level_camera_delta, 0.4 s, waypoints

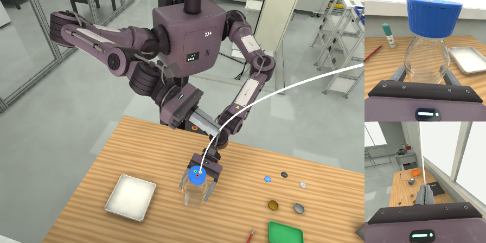R 92 390 331, 81 26 -53, -55 0 -84, 2. L 70 728 331, -44 42 -79, -87 0 49, 84. Camera 787, 3 74 67, 100 -4 0

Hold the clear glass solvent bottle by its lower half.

R500507501500500500502 L500500500500500500476
